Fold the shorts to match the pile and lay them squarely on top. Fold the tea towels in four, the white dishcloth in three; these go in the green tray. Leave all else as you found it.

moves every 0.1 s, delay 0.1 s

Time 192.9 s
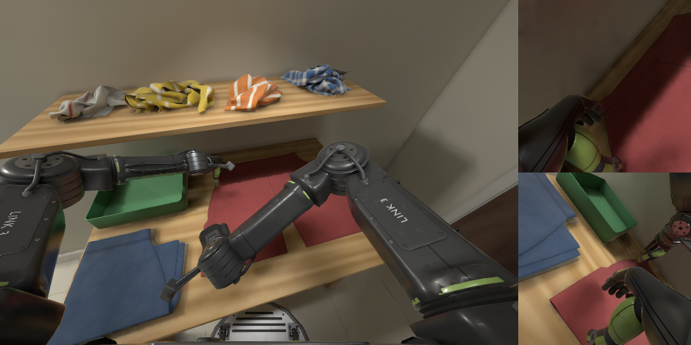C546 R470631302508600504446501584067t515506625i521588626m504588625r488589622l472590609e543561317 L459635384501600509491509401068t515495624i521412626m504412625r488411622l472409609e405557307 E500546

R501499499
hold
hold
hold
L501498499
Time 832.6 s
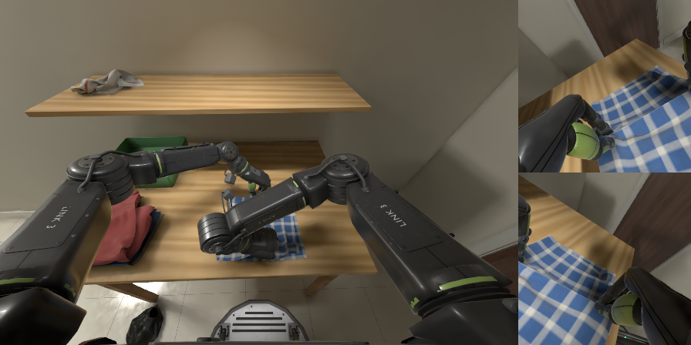C546 R504632308499599516600500506000t512546624i522547625m503555625r488547622l472549609e546566317 L502632351501599484400500494000t514464625i520450625m505447624r488453621l472451609e422564314 E500546

hold
R502491501500498498500e499490502 L498490502501498498500
R503483504501495497500e497480503 L496482504501495497500
R503479506501494497500e498475503 L494479505501494497500
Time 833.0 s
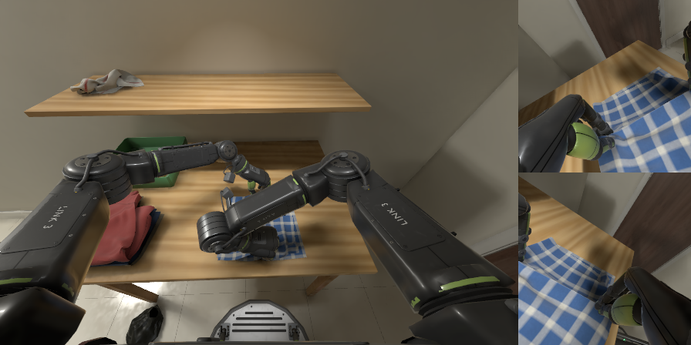C546 R505628309501599516599498510000t512546624i522547625m503555625r488547622l472549609e546562317 L501628352504599485401502490000t514464625i520450625m505447624r488453621l472451609e419562313 E500546

R503479506501493496500e497476502 L493479505501493497500
R503480506501493496500e496475501 L492479505500493496500
R503480506501493496500e498476501 L491480504500493496500
R502480507501492496500e496476499 L490479504501492496500
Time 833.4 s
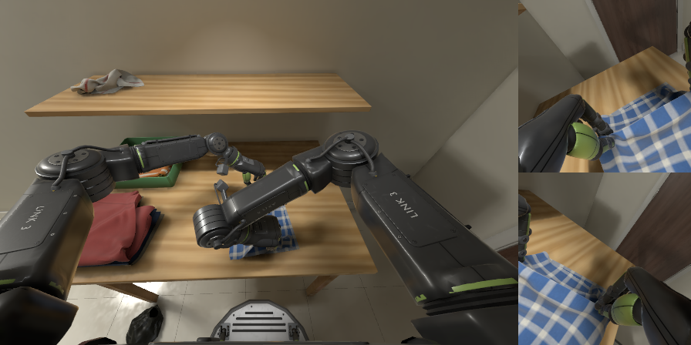C546 R506620313505598518598492520000t512546624i522547625m503555625r488547622l472549609e545551318 L497620355511598486402508480000t514464625i520450625m505447624r488453621l472451609e413558311 E500546

R501480507501492495500e497477499 L489480504501492496500
R501481507501491494500e496478498 L487481501502491495500
R500482508502490494500e495476497 L486481500503490494500
R498483508504489494500e490478495 L484484499503489494500
